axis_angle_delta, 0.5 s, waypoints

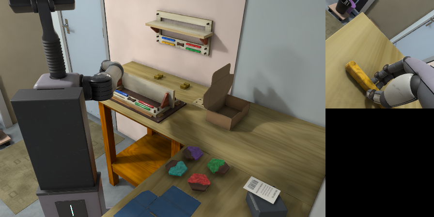R 694 -63 899, 0 0 -100, 85 53 0, 8, tips 13 28 105, 20 48 105, 5 48 105, -8 34 50. Base. Camera -969 -329 1728, 85 -8 -53, -9 -100 1

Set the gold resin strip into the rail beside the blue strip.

position: -2.2 -1.8 10.0; rotation: 0.08 -0.19 -0.98 9.1; gripper: 0.0; thumb: 0.1 1.5 -0.5; index: -0.1 -0.7 -0.3; middle: 0.0 -0.7 -0.3; ring: 0.0 0.1 -0.3
base: 0.0 0.0 0.0
